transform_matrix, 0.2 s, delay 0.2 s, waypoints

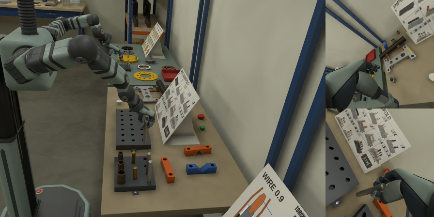R 546 -187 153, 0 0 -100, 97 24 0, 9, tips 13 28 104, 20 50 105, 6 49 105, -8 35 48. L 411 429 252, 0 0 -100, -91 -42 0, 81, tips 13 10 103, 18 -89 104, 3 -89 105, -11 -90 102. Base. Camera 400 -1251 808, 18 87 -46, 98 -16 8
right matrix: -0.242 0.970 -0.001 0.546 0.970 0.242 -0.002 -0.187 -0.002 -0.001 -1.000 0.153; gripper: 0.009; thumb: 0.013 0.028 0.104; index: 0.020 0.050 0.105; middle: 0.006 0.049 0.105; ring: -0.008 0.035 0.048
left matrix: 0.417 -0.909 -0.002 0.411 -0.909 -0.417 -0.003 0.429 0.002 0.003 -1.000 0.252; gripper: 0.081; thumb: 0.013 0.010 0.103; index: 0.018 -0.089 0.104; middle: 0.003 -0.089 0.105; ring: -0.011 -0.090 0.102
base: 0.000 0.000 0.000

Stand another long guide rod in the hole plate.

right matrix: -0.242 0.970 0.007 0.549 0.970 0.242 0.001 -0.093 -0.001 0.007 -1.000 0.146; gripper: 0.000; thumb: 0.014 0.039 0.101; index: 0.019 0.044 0.104; middle: 0.005 0.044 0.103; ring: -0.008 0.036 0.047
left matrix: 0.417 -0.909 -0.001 0.411 -0.909 -0.417 -0.004 0.430 0.003 0.002 -1.000 0.252
